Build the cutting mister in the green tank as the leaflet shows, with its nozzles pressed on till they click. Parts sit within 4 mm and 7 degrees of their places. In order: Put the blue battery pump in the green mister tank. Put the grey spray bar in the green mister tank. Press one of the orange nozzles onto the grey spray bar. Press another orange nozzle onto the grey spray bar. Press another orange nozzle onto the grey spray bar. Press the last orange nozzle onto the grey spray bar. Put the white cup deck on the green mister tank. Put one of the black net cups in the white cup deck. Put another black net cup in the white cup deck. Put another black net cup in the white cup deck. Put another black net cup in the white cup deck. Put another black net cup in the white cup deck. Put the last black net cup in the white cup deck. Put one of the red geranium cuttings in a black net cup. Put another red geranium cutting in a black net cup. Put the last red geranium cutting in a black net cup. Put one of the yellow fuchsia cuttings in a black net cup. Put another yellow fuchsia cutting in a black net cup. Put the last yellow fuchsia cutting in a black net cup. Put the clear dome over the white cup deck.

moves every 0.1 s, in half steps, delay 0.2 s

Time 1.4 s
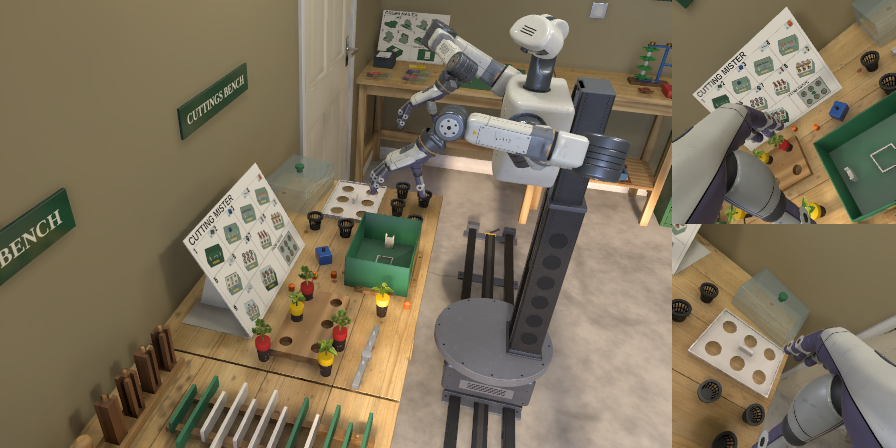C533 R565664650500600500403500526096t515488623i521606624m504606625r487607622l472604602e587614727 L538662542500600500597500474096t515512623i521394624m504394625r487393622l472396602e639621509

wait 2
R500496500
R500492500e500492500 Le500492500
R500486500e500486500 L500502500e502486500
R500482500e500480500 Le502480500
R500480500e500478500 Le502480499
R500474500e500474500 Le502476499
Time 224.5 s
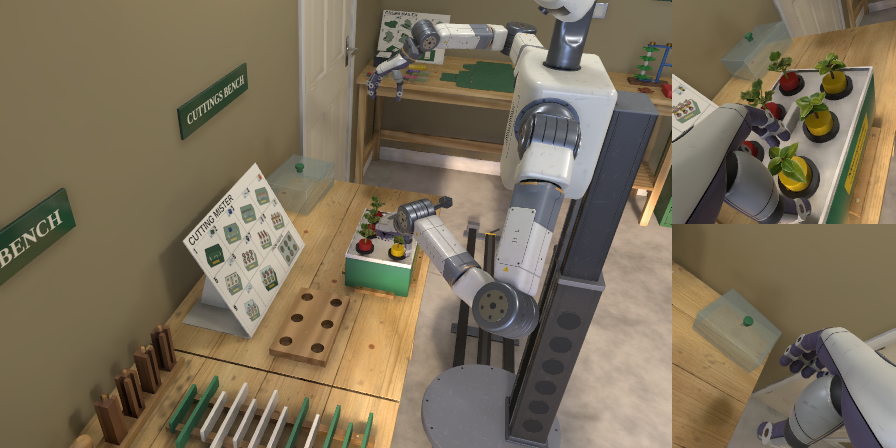C533 R539646669500600500404500526065t515507625i521587625m504587625r488588622l473588609e642604687 L543706548513597521550511414065t515493625i524413626m506413625r490459566l478460559e579669441

L500460500
L500448500
L500442500
L500446500
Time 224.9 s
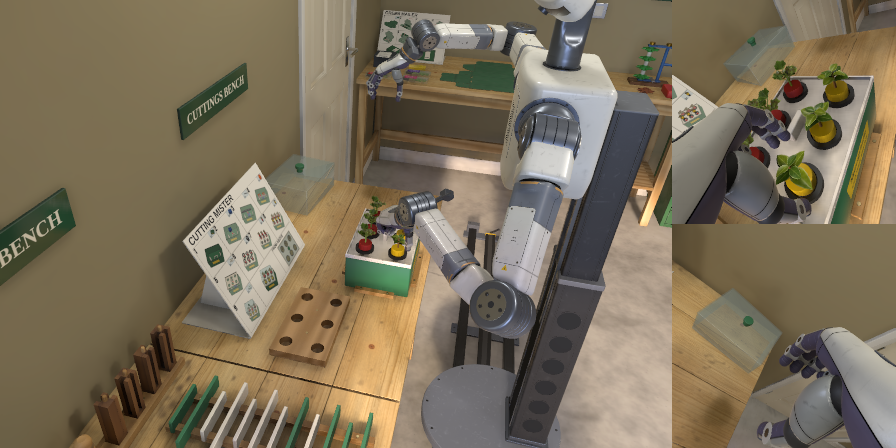C533 R539646669500600500404500526065t515507625i521587625m504587625r488588622l473588609e642604687 L543699548513597521550512414066t515493625i524413626m506413625r490459566l479461559e576668441

L500466500
hold
hold
L500500500
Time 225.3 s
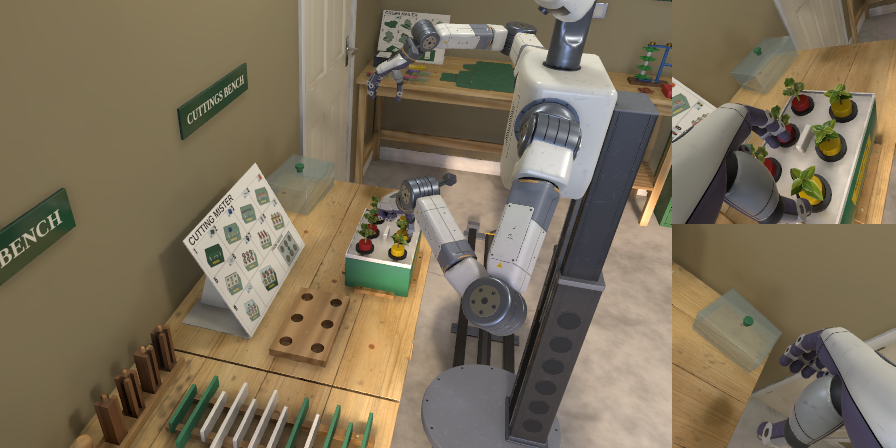C533 R539646669500600500404500526065t515507625i521587625m504587625r488588622l473588609e642604687 L543690548513597520550511414066t515493625i524413626m506413625r490459566l479461559e573667441

hold
R500498500 L500498500
Re500508500 Le496510504
Re498518500 Le492520504
Re496526500 Le486528506
Re496530500 Le482530506
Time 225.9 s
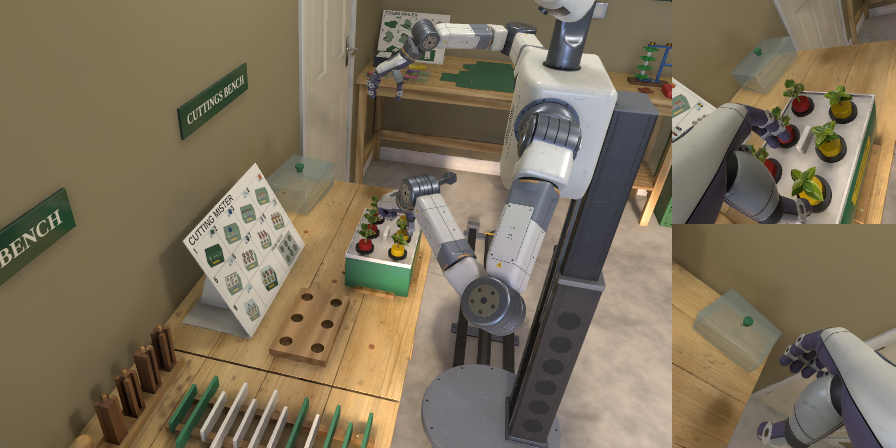C533 R539646669500600500404500526065t515507625i521587625m504587625r488588622l473588609e642606687 L543690548513597520550511414066t515493625i524413626m506413625r490459566l479461559e573669441

Re496530500 Le482530506
R500500500e496526500 L500500500e484526506
Re496520500 Le486520504
hold
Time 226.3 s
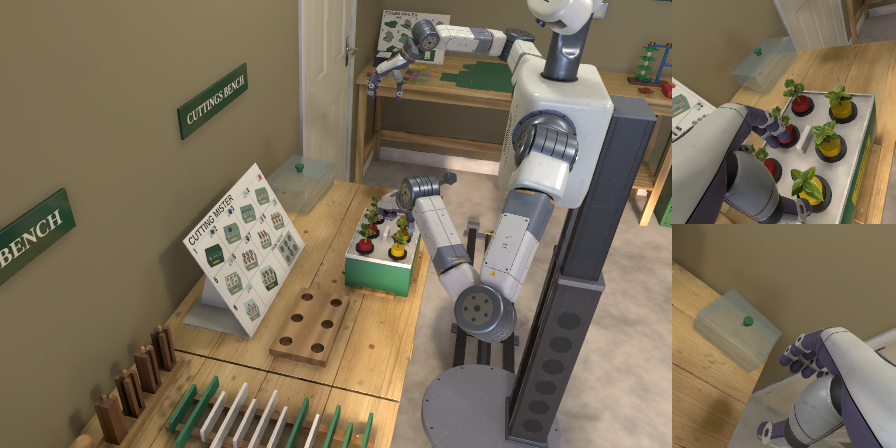C533 R539646669500600500404500526065t515507625i521587625m504587625r488588622l473588609e641612687 L543690548513597520550511414066t515493625i524413626m506413625r490459566l479461559e570674442

hold
hold
hold
hold
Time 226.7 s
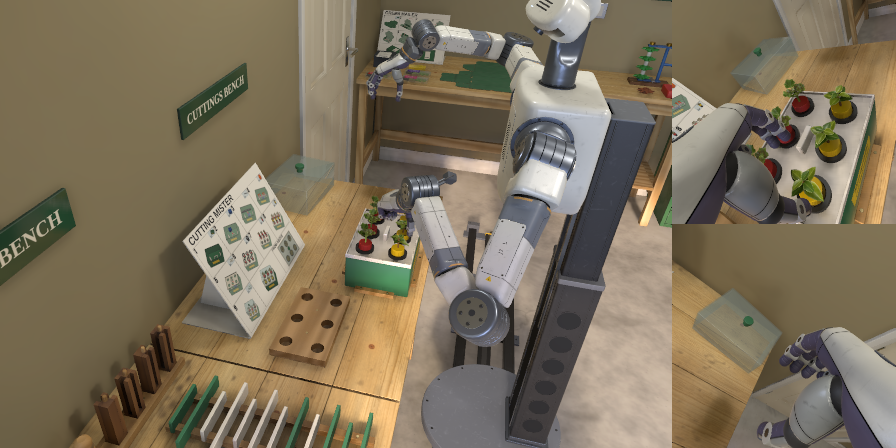C533 R539646669500600500404500526065t515507625i521587625m504587625r488588622l473588609e641613687 L543690548513597520550511414066t515493625i524413626m506413625r490459566l479461559e568676443

hold
Rt500499500i500502501
Rt500494500i501507501m500504500r500492499l500499500
Rt500488500i502513501m501510501r501468487l502480501
Rt501484499i502514499m502515500r502458467l506456485
Rt501487498i502510498m502514499r502466455l506455459
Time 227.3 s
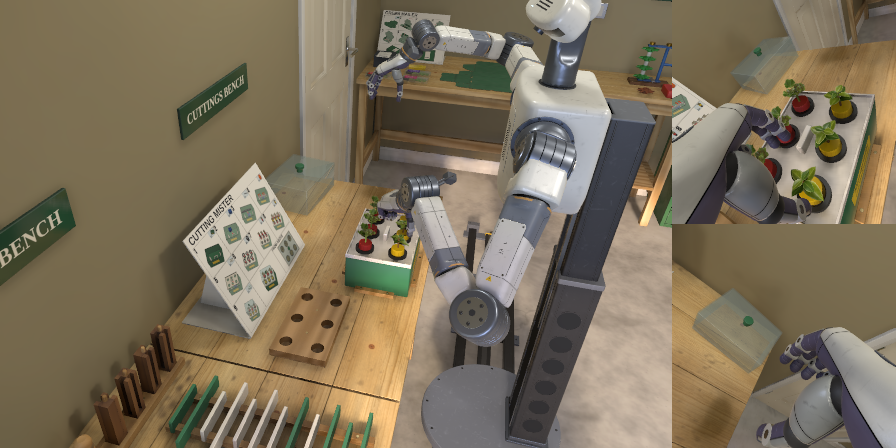C533 R539646669500600500404500526073t514503625i522593626m504590626r488581621l473585610e641613687 L543690548513597520550511414066t515493625i524413626m506413625r490459566l479461559e569676443

Rr502485461l503476454
Rr501497479l500498471
Rl499503489
Rt500501500i500499500m500498500r500500498l500501496
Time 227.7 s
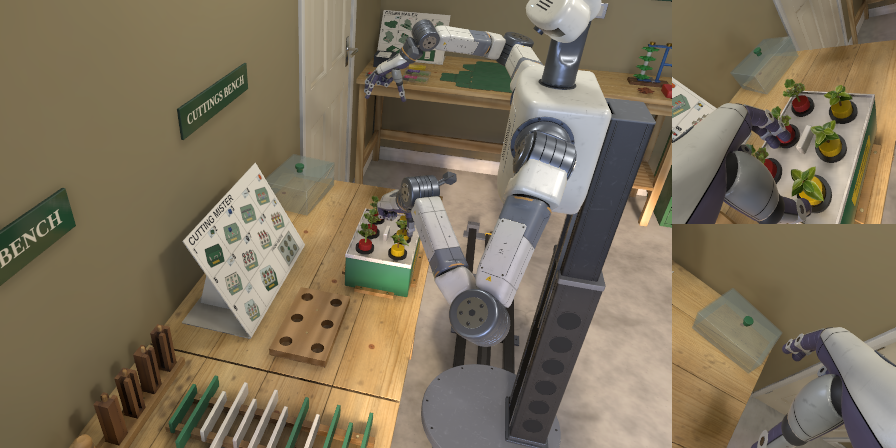C533 R539646669500600500404500526096t515488623i524605624m506606625r490540569l479538565e641613687 L543690548513597520550511414066t515493625i524413626m506413625r490459566l479461559e569676443

R484512502t500512501i500485501m500487500r500500499l501500497 L490498488498500500500
R462528501500502500500t500514501i500485501 L477494468496500502500
R436548503t500514500i500488500m500487500l500500499 L459490443494500504500
R420560502500502500500t500513500i500489500m500488500 L448486425492500506500
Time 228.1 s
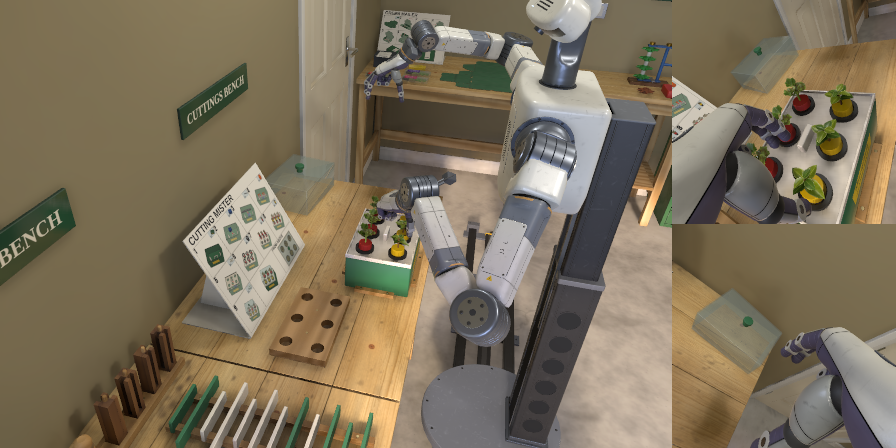C533 R536649669500600500404500527081t515498624i524592626m506595625r490540566l479539560e638613687 L541689545513597519550511414066t515493625i524413626m506413625r490459566l479461559e568673440

R412566504500502500500t500515500i500488500m500488500 L442484415490500506500
R410566504500504500500t500514500i500488500m500488500 L440484413490500506500
R410566506t500502500i500499500m500499500 L442484415490500506500
R410568506500504502500t501515498i499493499m500493499r500500498l500500499 L440484415490500506500
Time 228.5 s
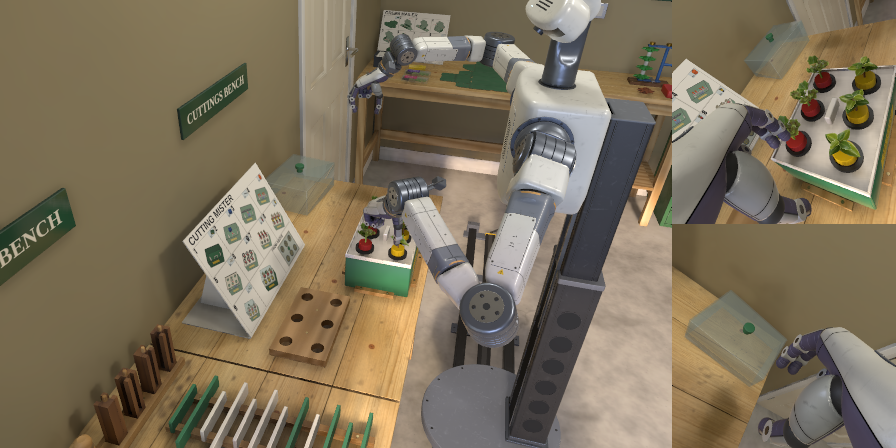C533 R521659670501600500404501528053t515513624i524580625m506582625r490540566l478539560e627613687 L531687531509599514549508413066t515493625i524413626m506413625r490459566l479461559e569663431

R408568506t500502500i500496500m500495500r499500500l501500500 L440484415488500506500e513438462
R408568504502504502500t500501500i500497500m500496500 L440484415488500508500e513440468
R408566504502504502500t500509498i500494499m500495499r500501500l500500499 L442486415490500508500e515442472
R410568504t500499500i500501500m500499500r501500500l500500501 L442490415490498506500
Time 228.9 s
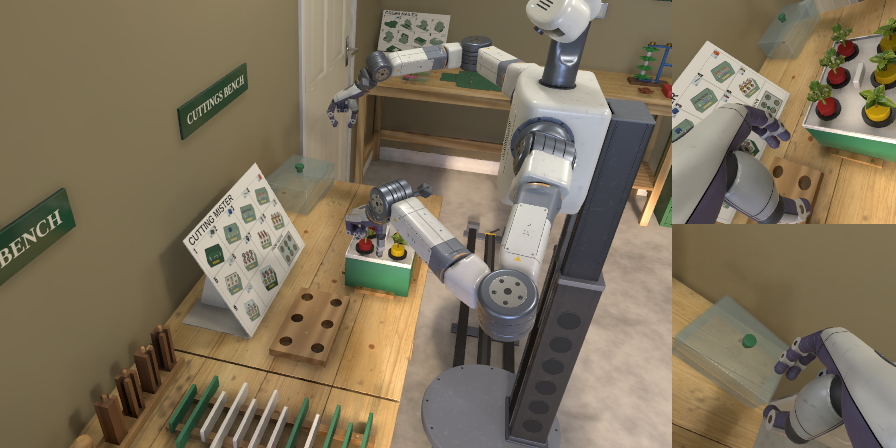C533 R503673671500600499405501530037t516522624i524573625m506575625r490540566l479539559e609615684 L519683514505600507549503413066t515493625i524413626m506413625r490459566l479461559e571649422

R410566506500504500500i500502501l500500501 L455506433492498504500
R408568506500504500500i500503501 L473528457494500504500
R410568506 L488534484
R414572504502504502500l500500499 L494520494
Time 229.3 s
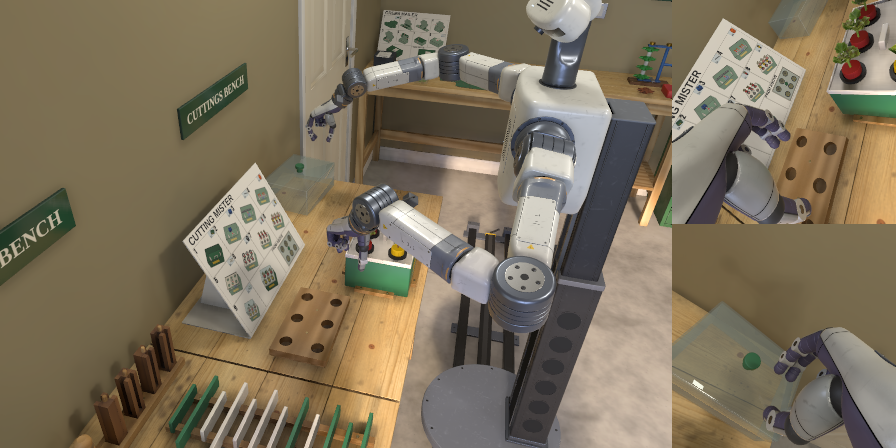C533 R483688672501600499406501533038t515521624i524574626m506573625r491540566l479539560e587623674 L508684498501600500549500413066t515493625i524413626m506413625r490459566l479461559e574639417

R432570503
R460562501 L502500500
R484544504
hold
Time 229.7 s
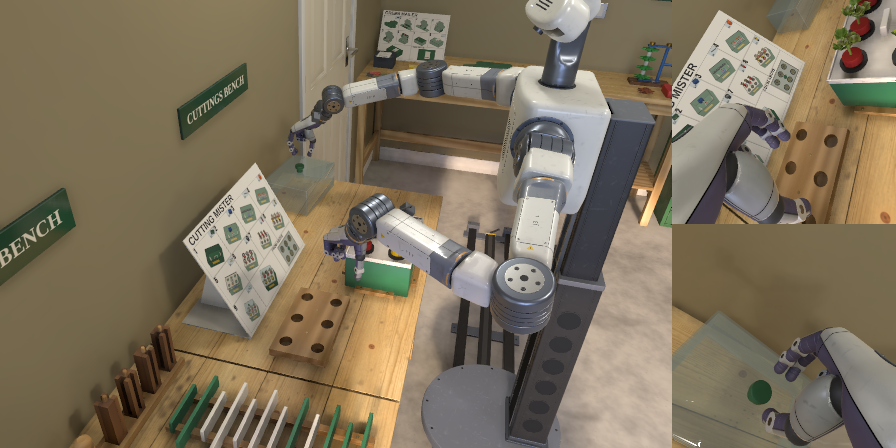C533 R470702673501600500406501534039t515520624i524574626m506573625r491540566l478539559e572632661 L507687498500600500549500413066t515493625i524413626m506413625r490459566l479461559e574640417

R500504502
hold
hold
hold
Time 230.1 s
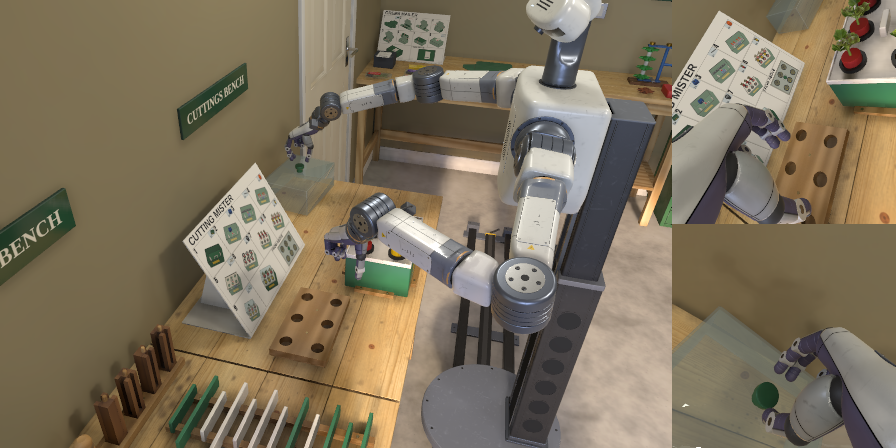C533 R469704673500600500406500534039t515520624i524574626m506573625r491540566l478539559e571633660 L508686498500600500549500413066t515493625i524413626m506413625r490459566l479461559e574640417

hold
R500504502
R500520502
R500540500
R500548500
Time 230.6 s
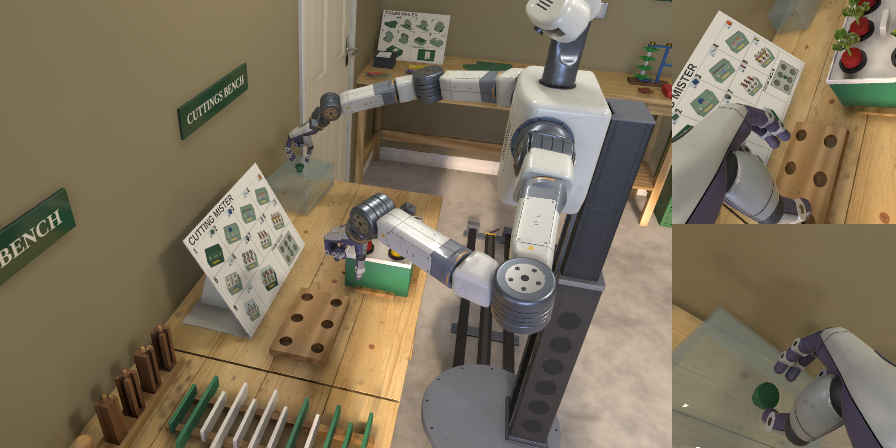C533 R469705673500600500406500534039t515520624i524574626m506573625r491540566l478539559e571633660 L508686498500600500549500413066t515493625i524413626m506413625r490459566l479461559e574640417

R500544500
R500528502
R500512500
hold
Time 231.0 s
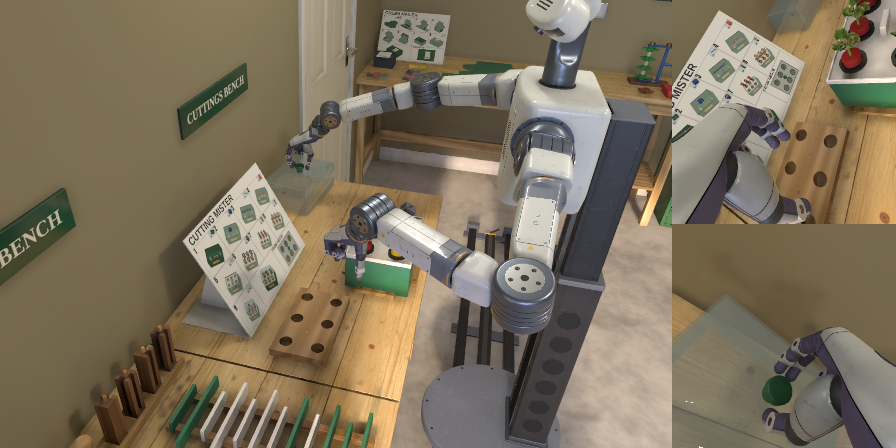C533 R469714673500600500406500534039t515520624i524574626m506573625r491540566l478539559e570639656 L507686498500600500549500413066t515493625i524413626m506413625r490459566l479461559e574640417

Rt500505501i500493500m500495501
Rt500511501i500487500m500489501
R500500500498500500500t500511500m500488500
Rt500506499m500494499
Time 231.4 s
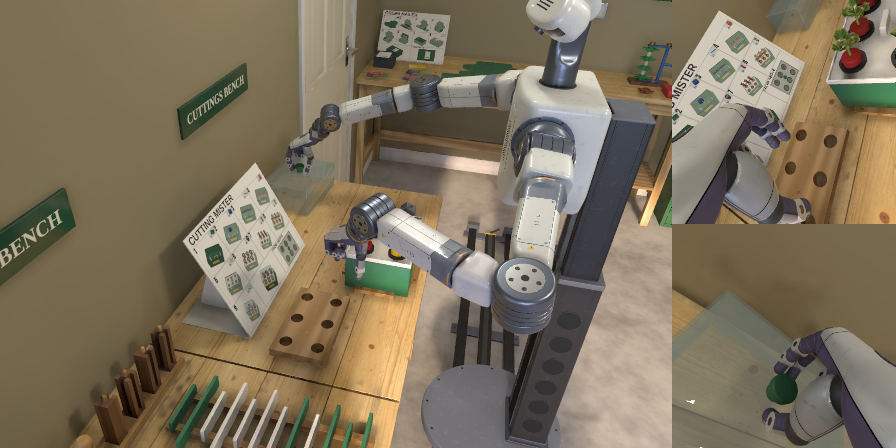C533 R469714673500600500406500534036t515521624i524572626m506572625r491540566l478539559e570639656 L508686498500600500549500413066t515493625i524413626m506413625r490459566l479461559e574640417

Rt500502499i500496499m500499499
Rt500507498i499495498m500499499r499500499l500500499
R500498500r499500497l501500497
R500476500t501506499i499497499r500500497
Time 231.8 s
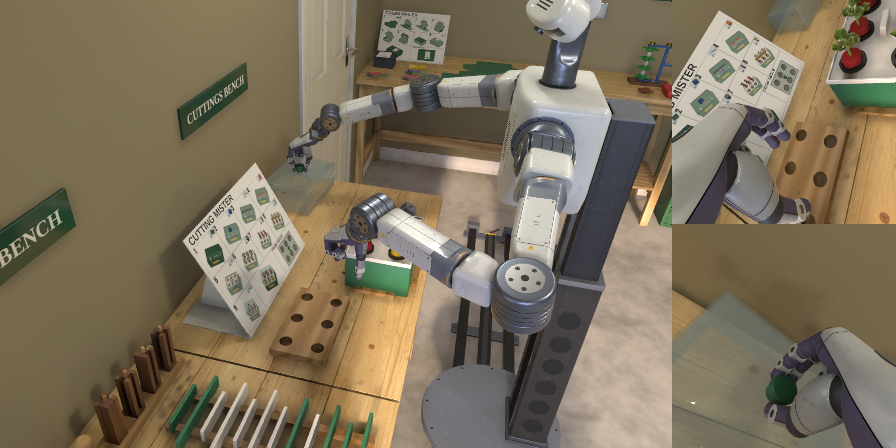C533 R469714673500600499406500534021t515527625i524563626m506563625r491540566l478539559e570639656 L508686498500600500549500413066t515493625i524413626m506413625r490459566l479461559e574640417

R498448500r500500497l501500497
R498416502t501506499i500496499r500501497l500501498
R502396498t501507498l500501498
R506384492t501508498i499495499m500498499r500501498l500501498
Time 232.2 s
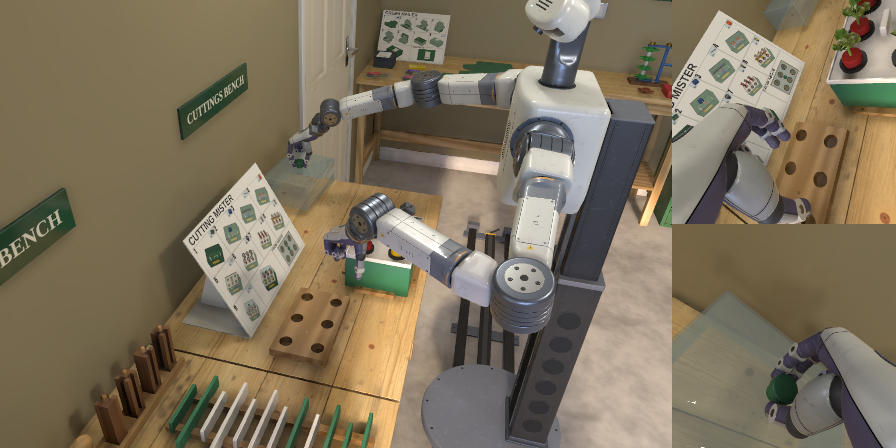C533 R469706673500600499406500534020t515528625i524563626m506563625r490540561l479539555e571634659 L507686498500600500549500413066t515493625i524413626m506413625r490459566l479461559e574640417

R514386480t501509498r500501498l500501498
R529404457500498500500i499494498m500497499r500501497l500501498e531438539
R543424437l500501498
R556446417500496500500r500501498
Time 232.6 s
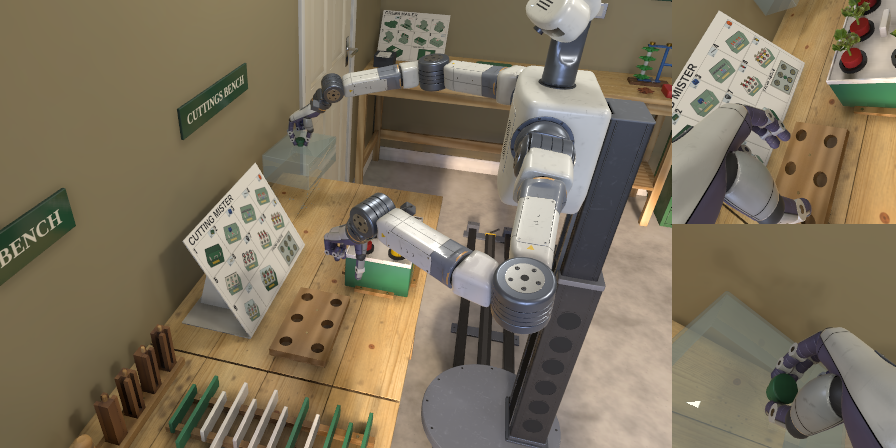C533 R472684670500600500406500534020t515529624i524564626m506563625r490542559l478541553e577622667 L507686498500600500549500413066t515493625i524413626m506413625r490459566l479461559e574640417

R560462409
R562474405498496498500
R562476405498496498500
R562474405
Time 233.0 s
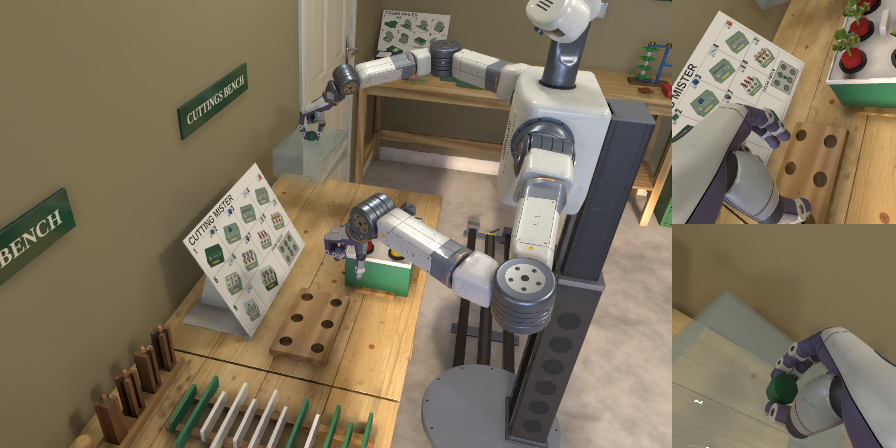C533 R483675652499600500405499532019t515529624i524563625m506562625r490542557l478542552e584615673 L508686498500600500549500413066t515493625i524413626m506413625r490459566l479461559e574640417

R562474403500496500500
R562474405500496500500
R564476405500496498500
R562474405498496498500
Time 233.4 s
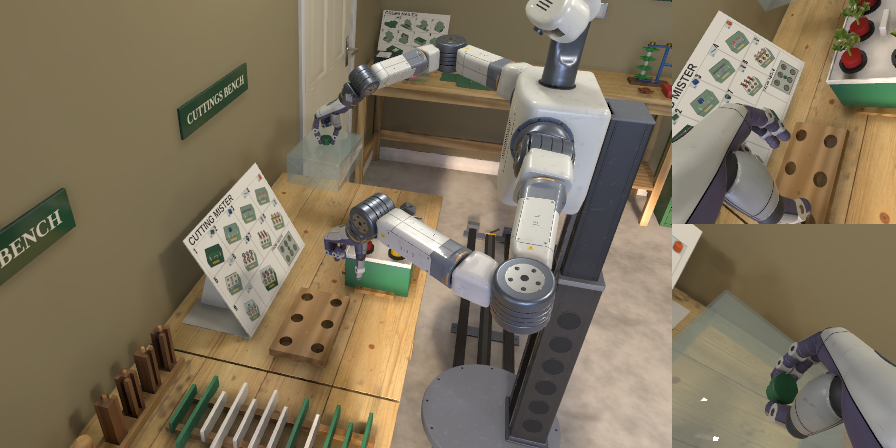C533 R496670634499600500405499530019t515529624i524563625m506562625r490542557l478542552e587613675 L508686498500600500549500413066t515493625i524413626m506413625r490459566l479461559e574640417

R562474403498496498500
R562474403500496498500e478476484
R562474403500496500500
R562474405500496500500
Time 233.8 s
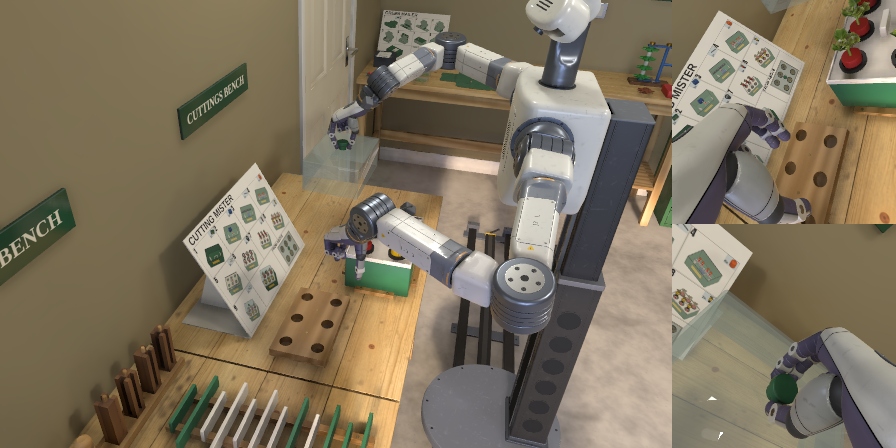C533 R508665615500600500404500528019t515529624i524563625m506562625r490542557l478542552e585609673 L507686498500600500549500413066t515493625i524413626m506413625r490459566l479461559e574640417

R562474407500496498500
R564474405500496498500
R562474407
R562474405500496500500
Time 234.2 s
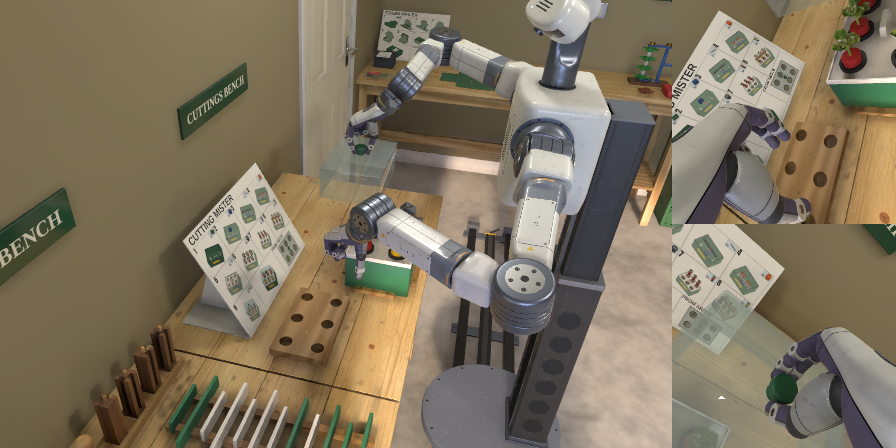C533 R520660596500600500403500525019t515529624i524563625m506562625r490542557l478542552e577605667 L508686498500600500549500413066t515493625i524413626m506413625r490459566l479461559e574640417

R560478405
R560500411500496498500
R552524421
R535546447
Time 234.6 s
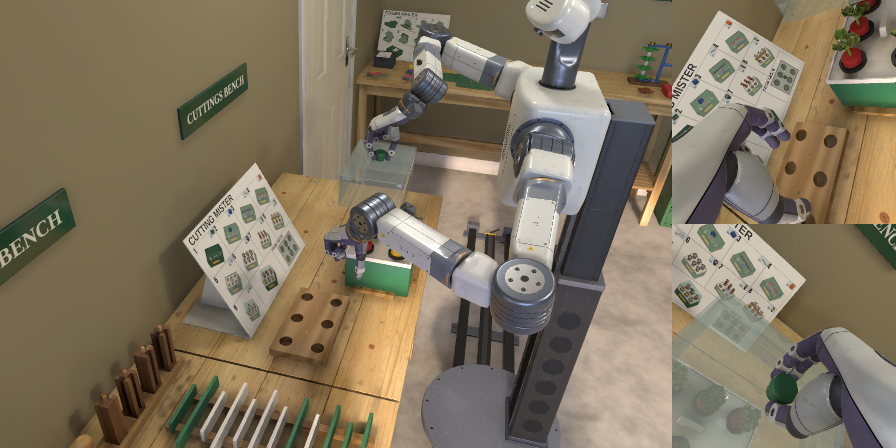C533 R532657577499600500403499523019t515529624i524563625m506562625r490542557l478542552e566601654 L508686498500600500549500413066t515493625i524413626m506413625r490459566l479461559e574640417

R514552476498498500500
R506538496
R502516502
R500500500500500500500
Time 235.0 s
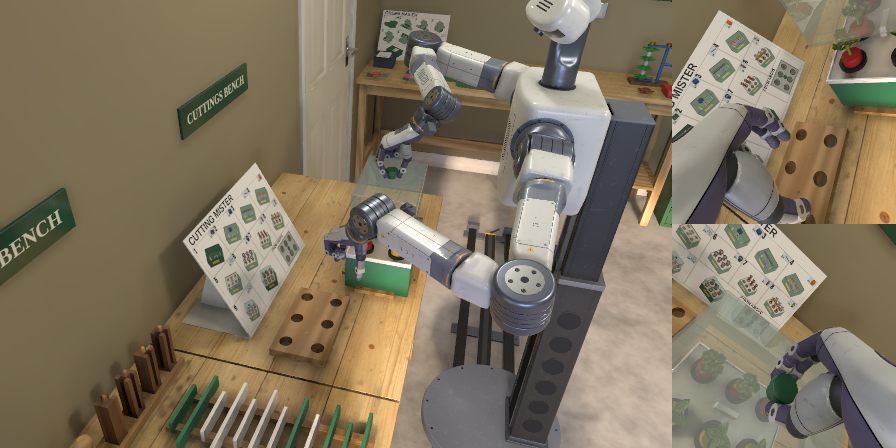C533 R537666570500600500402500522019t515529624i524563625m506562625r490542557l478542552e561606647 L507687498500600500549500413066t515493625i524413626m506413625r490459566l479461559e574640417

hold
Rt502509498m500498499r499501499l500500499
hold
R500502502
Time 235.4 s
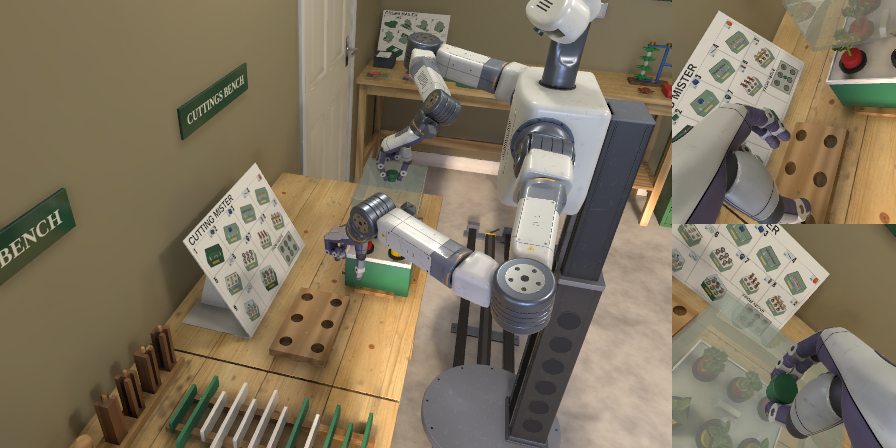C533 R537666570500600500402500522019t515529624i524563625m506562625r490543557l478542551e561606647 L508686498500600500549500413066t515493625i524413626m506413625r490459566l479461559e574640417

R500522502500502500500
R500544502
R500562500502502498500
R500566500500502500500
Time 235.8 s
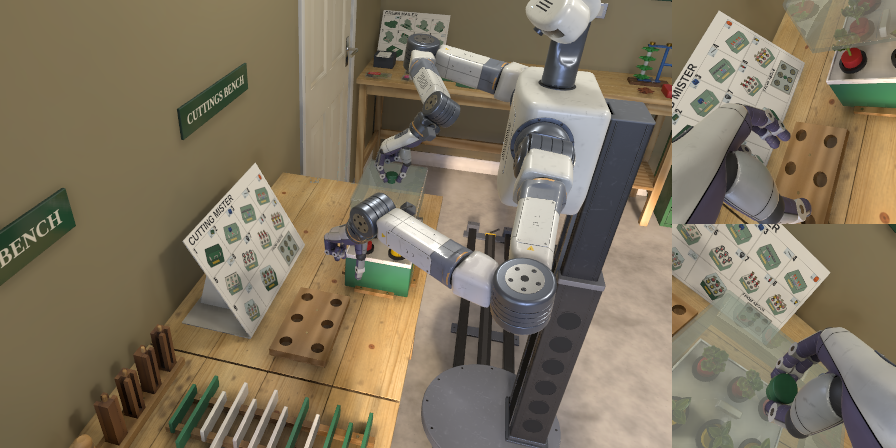C533 R537670570500600500403500523019t516529624i524563625m506562625r489543556l478542551e560608647 L508686498500600500549500413066t515493625i524413626m506413625r490459566l479461559e574640417

R500564500500502500500
R500556500
R500534500
hold
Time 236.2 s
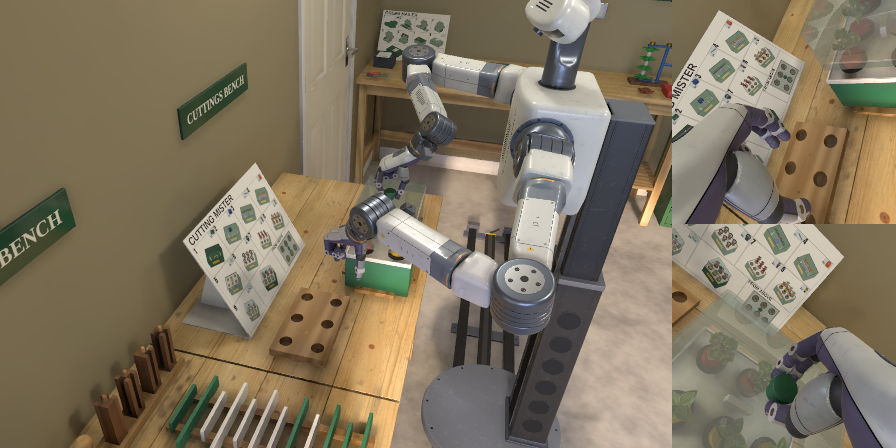C533 R537683570500600500403500524019t516529624i524563625m506562625r489543556l478542551e559616645 L507686498500600500549500413066t515493625i524413626m506413625r490459566l479461559e574640417

hold
hold
R502498500500498500500
R502500498500496500500
R502500498498496500500
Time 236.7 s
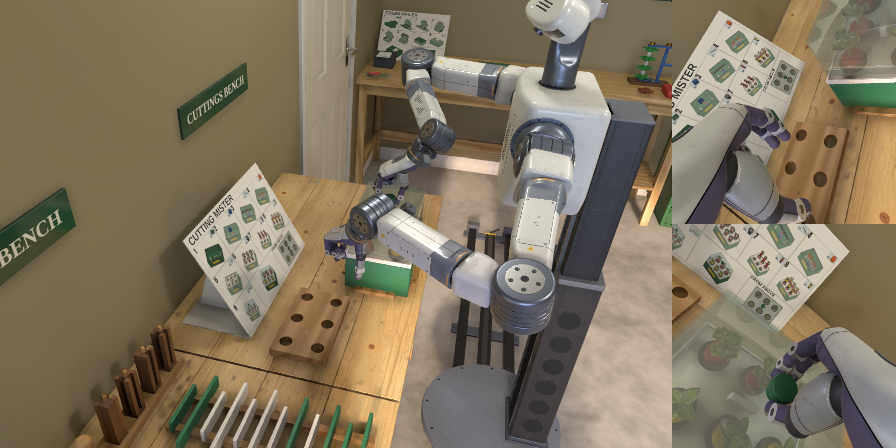C533 R537685570500600500403500523019t516529624i524563625m506562625r489543556l478542551e559617645 L507686498500600500549500413066t515493625i524413626m506413625r490459566l479461559e574640417

R500502500494498498500
R498506502494500496500
R496510506494500496500
R496508506
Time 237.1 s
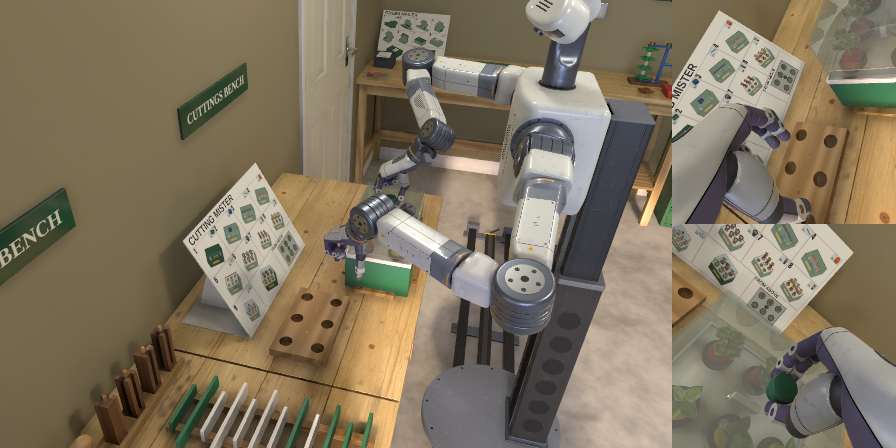C533 R537685570502600497402502522019t516529624i524563625m506562625r489543556l478542551e560618647 L507686498500600500549500413066t515493625i524413626m506413625r490459566l479461559e574640417

R496504508
R496502506
R496502506502500500500
R500504500504500502500
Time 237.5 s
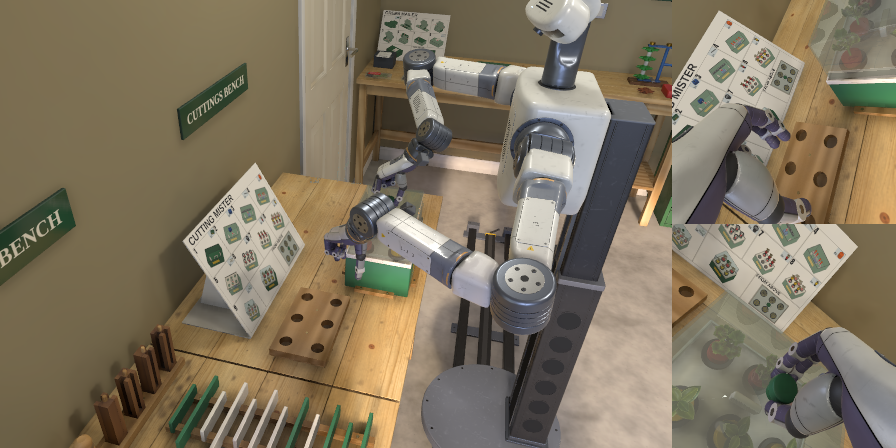C533 R536687571503600496402503522019t516529624i524563625m506562625r489543556l478542551e561618649 L507686498500600500549500413066t515493625i524413626m506413625r490459566l479461559e574640417

R504504496504500504500
R506506492504500504500
R506506492504500504500
R504504492504500502500
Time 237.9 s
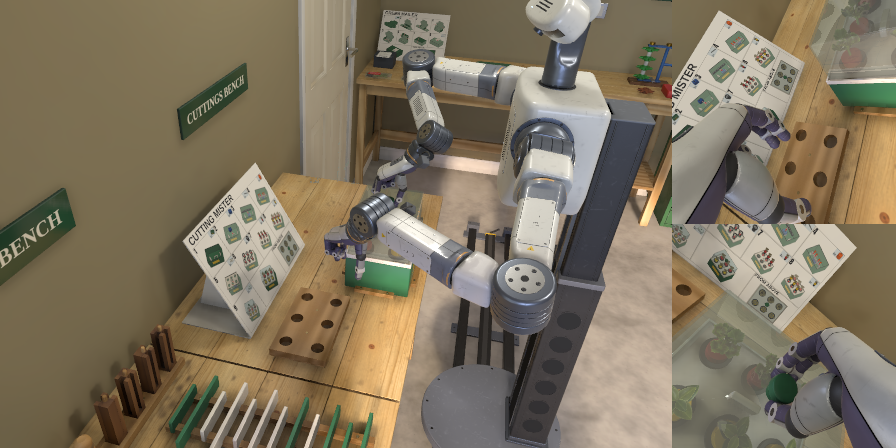C533 R537687571501600498402501522019t516529624i524563625m506562625r489543556l478542551e560619648 L508686498500600500549500413066t515493625i524413626m506413625r490459566l479461559e574640417

hold
hold
R502500500
hold
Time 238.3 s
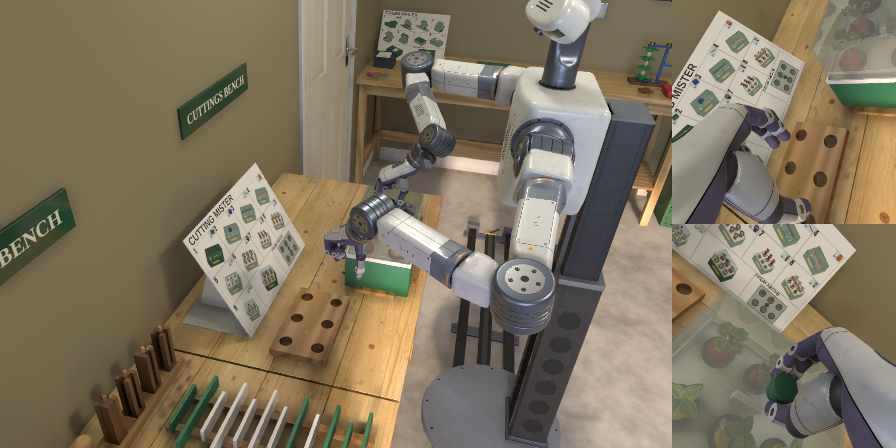C533 R537688570500600500402500522019t516529624i524563625m506563625r489543556l478542551e559619645 L507686498500600500549500413066t515493625i524413626m506413625r490459566l479461559e574640417

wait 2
Rt500504499i499497499m500499500
Rt501500500i500499500m500499500
Rt500498500i500502500m500502500
R500500500t500496500i500504500m500504500
Rt500491500i500510500m500511500r500499502l500499501
Rt500490500i500509500r500500504l501497503
Rt500495500i500505500m500506500r500499504l501498505
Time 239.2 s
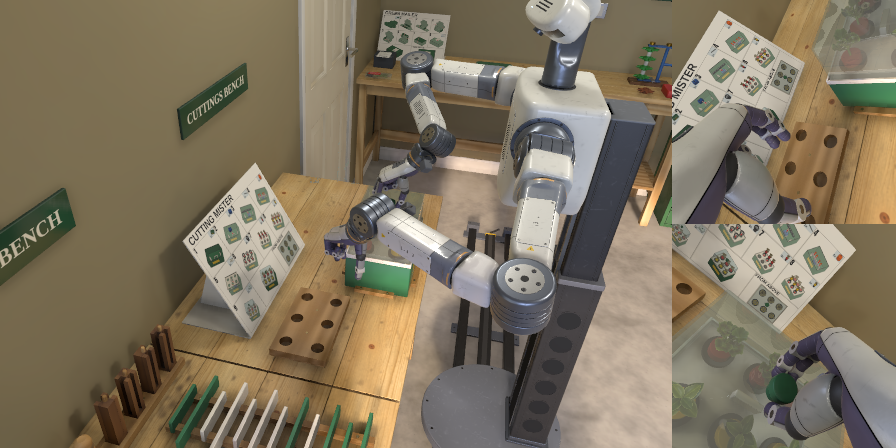C533 R537688570500600500402500522026t516526624i524567625m506566625r489543556l478542551e559619645 L507686498500600500549500413066t515493625i524413626m506413625r490459566l479461559e574640417

Rt499499500r501497504
R500486500r501498504
R500462500t500501500r500499505l500501503
R500450516t500501500
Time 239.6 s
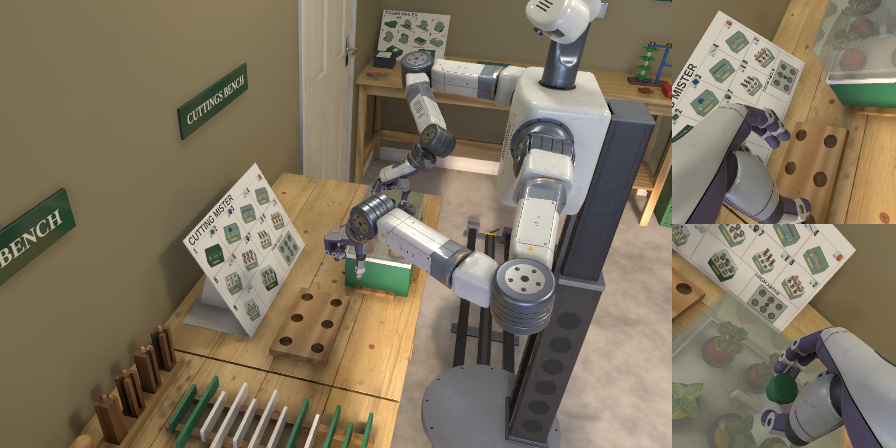C533 R537688570500600500402500522040t515519624i524574626m506574625r490540562l478539556e559619645 L507686498500600500549500413066t515493625i524413626m506413625r490459566l479461559e574640417

R497456546l500500502
R494474580
R494488604l501500501
R494498614l501500501
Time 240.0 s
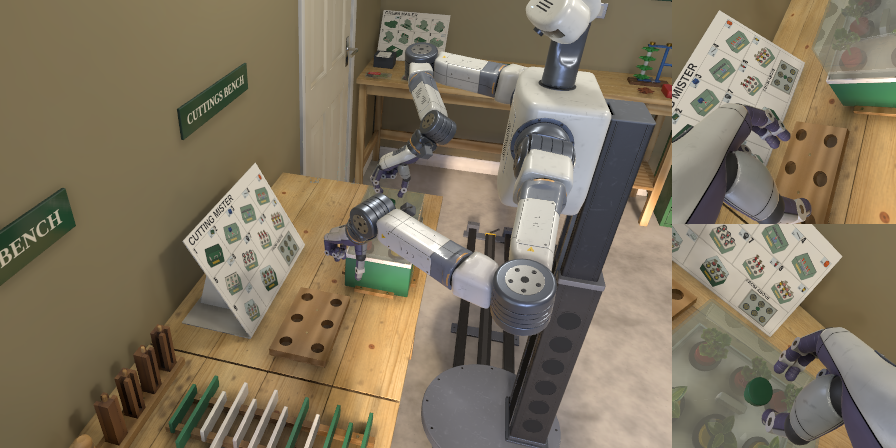C533 R537679578500600500402500522040t515520624i524574626m506574625r490540566l478540558e565613654 L507687497500600500549500413066t515493625i524413626m506413625r490459566l479461559e574640417

R494502616
R494502614e608492582
R494502612e612492574
R492500614e613496560
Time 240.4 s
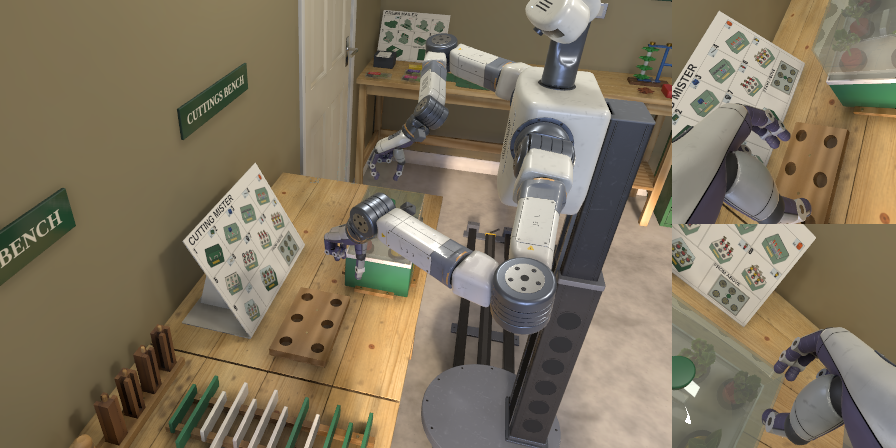C533 R536679601500600500402500522040t515520624i524574626m506574625r490540566l479540559e585611673 L508686498500600500549500413066t515493625i524413626m506413625r490459566l479461559e574640417

R492502616e613500552
R492502616
R494502616
R496504612
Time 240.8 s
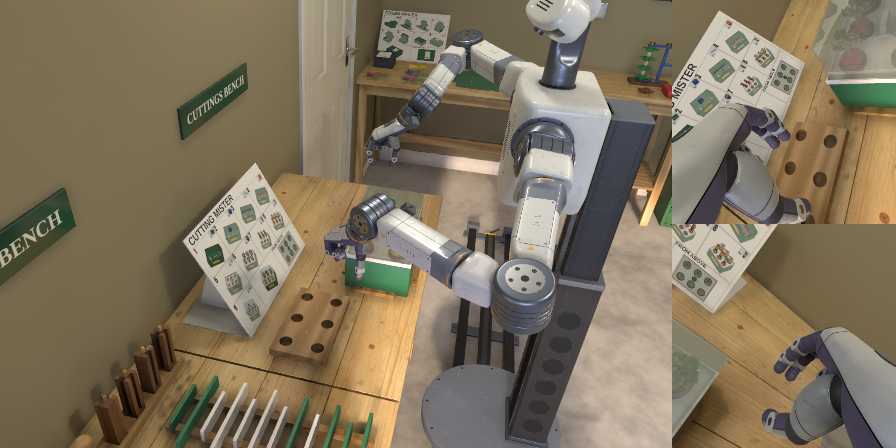C533 R534679624500600500402500522040t515520624i524574626m506574625r490540566l479540559e607611684 L507686498500600500549500413066t515493625i524413626m506413625r490459566l479461559e574639417

R494504612
R494518594500498500500
R495536560
R497540528
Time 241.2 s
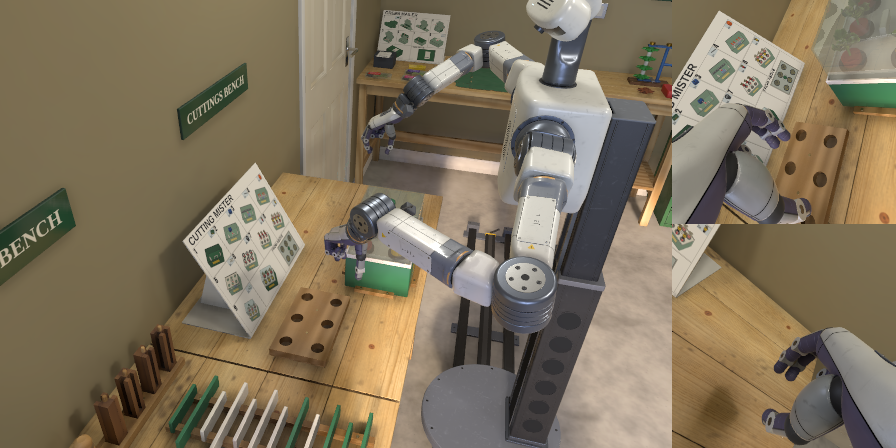C533 R533681645500600500402500521040t515520624i524574626m506574625r490540566l479540559e624613687 L508686498500600500549500413066t515493625i524413626m506413625r490459566l479461559e574639417

hold
R500506500
hold
hold
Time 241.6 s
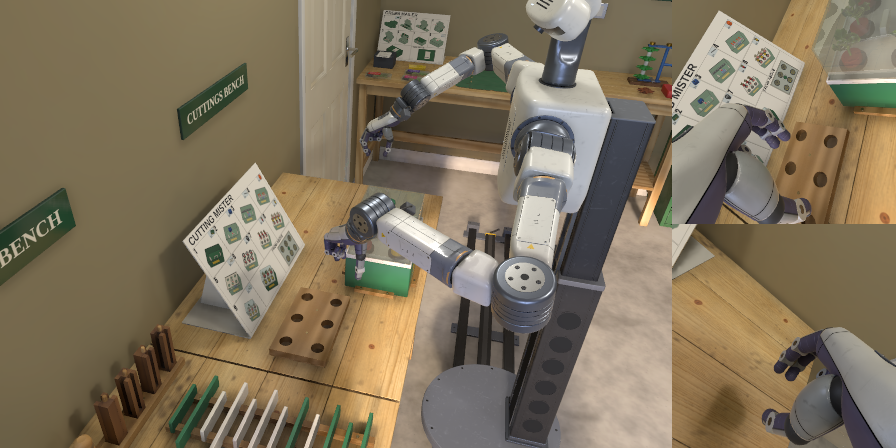C533 R533686649500600500402500521040t515520624i524574626m506574625r490540566l479540559e625614687 L507686498500600500549500413066t515493625i524413626m506413625r490459566l479461559e574639417

hold
hold
hold
hold
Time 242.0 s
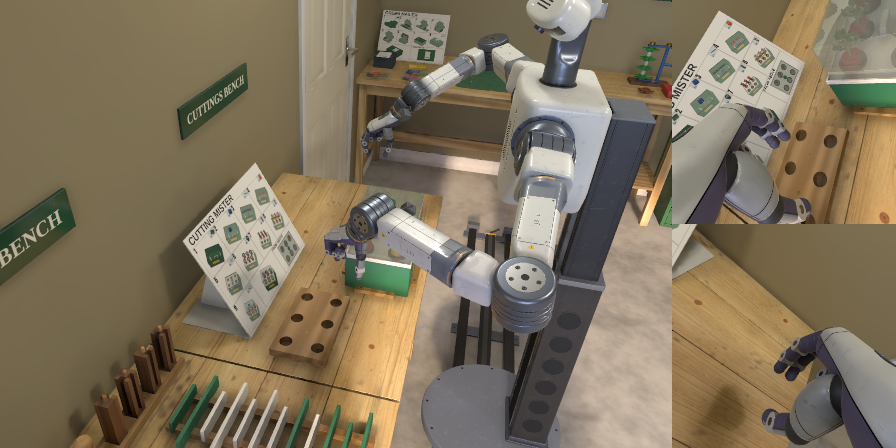C533 R533686649500600500402500521040t515520624i524574626m506574625r490540566l479540559e625615687 L508686498500600500549500413066t515493625i524413626m506413625r490459566l479461559e574639417

hold
hold
hold
hold
